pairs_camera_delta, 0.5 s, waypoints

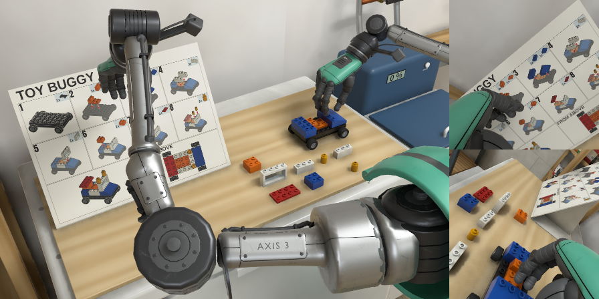R 271 -106 1229, -9 83 56, -88 20 -43, 24, tips 15 27 124, 24 66 125, 6 66 125, -10 40 66, -21 39 59. L -160 -82 893, 3 79 61, 47 53 -71, 96, tips 15 12 123, 21 -106 124, 4 -106 125, -13 -107 122, -28 -104 102. Base. Camera 759, -3 -79 -61

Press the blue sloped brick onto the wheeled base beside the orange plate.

R: position x=+1 y=+16 z=+11 rotation rx=-0.4 ry=-0.4 rz=+0.5 grip=+1 thumb thumb_x=+0 thumb_y=+0 thumb_z=+0 index index_x=+0 index_y=-1 index_z=+1 middle middle_x=+0 middle_y=+0 middle_z=+0 ring ring_x=+0 ring_y=+0 ring_z=+0 little little_x=+0 little_y=+0 little_z=+0 | L: position x=+0 y=+0 z=+0 | base forward=+0 left=+0 turn_left=+0.0
